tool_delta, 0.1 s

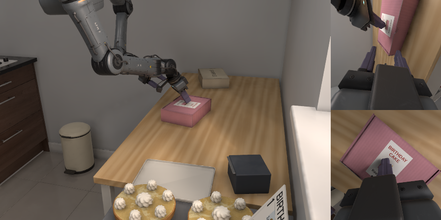R 97 565 1437, 47 86 18, 35 0 -94, 0. L -32 516 1551, 79 43 -44, -37 90 21, 50. Base. Camera 648, -1 39 92, 100 2 0

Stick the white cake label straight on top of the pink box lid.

R493486489 L500500500 B500500500
